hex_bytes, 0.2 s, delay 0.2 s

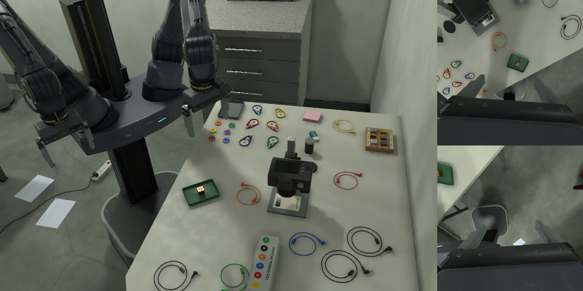R -475 673 822, 0 100 0, -80 0 -61, 110. L -83 640 878, 0 100 0, -80 0 -61, 110. Base. Camera 923, -5 64 77, 100 8 0

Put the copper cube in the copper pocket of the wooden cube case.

8018008008008008000008018008018008008000009C99366D2
